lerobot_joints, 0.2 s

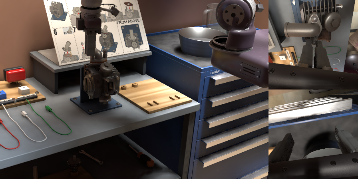R joints -8 0 34 123 0 23 8, 314 -156 222, 0 0 -100, 0 100 0, 94. L joints 34 33 28 73 1 46 38, 445 448 210, 1 0 -100, -96 30 -1, 10. Torso joints 838. Base. Camera -789 1212 703, 72 -57 -40, -59 -80 6
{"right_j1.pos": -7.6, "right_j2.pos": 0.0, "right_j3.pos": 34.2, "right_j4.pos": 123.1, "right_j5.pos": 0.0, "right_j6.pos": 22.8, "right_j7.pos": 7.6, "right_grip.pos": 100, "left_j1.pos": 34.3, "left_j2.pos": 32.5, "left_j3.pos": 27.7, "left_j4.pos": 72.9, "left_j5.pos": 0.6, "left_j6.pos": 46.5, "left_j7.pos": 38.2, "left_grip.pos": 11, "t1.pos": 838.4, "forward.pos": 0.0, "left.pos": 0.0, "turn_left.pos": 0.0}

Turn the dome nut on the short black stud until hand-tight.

{"right_j1.pos": -7.7, "right_j2.pos": -0.1, "right_j3.pos": 34.1, "right_j4.pos": 123.1, "right_j5.pos": -0.1, "right_j6.pos": 22.9, "right_j7.pos": 7.7, "right_grip.pos": 100, "left_j1.pos": 34.2, "left_j2.pos": 33.1, "left_j3.pos": 27.8, "left_j4.pos": 72.8, "left_j5.pos": 0.3, "left_j6.pos": 46.6, "left_j7.pos": 27.8, "left_grip.pos": 0, "t1.pos": 838.0, "forward.pos": -0.2, "left.pos": 0.0, "turn_left.pos": 0.0}
